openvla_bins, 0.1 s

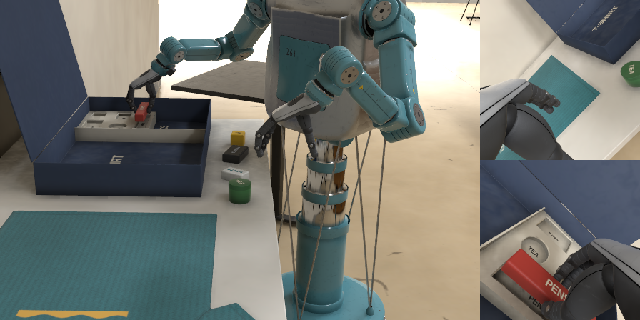R -323 -168 2216, -2 94 34, -100 -1 -1, 25, tips 15 27 124, 21 67 125, 4 67 125. L 105 -20 1474, -2 94 34, 100 5 -7, 96, tips 15 12 123, 21 -106 124, 4 -106 125. Base. Camera 690, 2 -94 -34

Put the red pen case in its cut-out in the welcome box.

128 132 130 128 128 128 28 128 128 128 128 128 128 128 128 128 128 128 128 128 128 128 255 128 128 128 128 128 128 128 128 128 128 128 128
